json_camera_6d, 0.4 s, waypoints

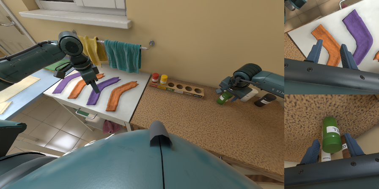R 494 6 551, 36 44 82, -48 -67 57, 60. L -233 -33 471, 0 64 77, -60 -61 52, 43. Base. Camera 1272, 0 -65 -76
{"right": {"position": [0.494, 0.006, 0.551], "rotation": [-0.800, 0.599, 0.034, -0.478, -0.671, 0.567], "gripper": 0.060}, "left": {"position": [-0.233, -0.033, 0.471], "rotation": [-0.801, 0.461, -0.382, -0.598, -0.612, 0.517], "gripper": 0.043}, "base": [0.000, 0.000, 0.000]}

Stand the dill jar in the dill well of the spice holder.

{"right": {"position": [0.494, 0.006, 0.552], "rotation": [-0.805, 0.591, 0.045, -0.466, -0.678, 0.569], "gripper": 0.056}, "left": {"position": [-0.233, -0.033, 0.471], "rotation": [-0.801, 0.461, -0.382, -0.598, -0.614, 0.515], "gripper": 0.043}, "base": [0.000, 0.000, 0.000]}
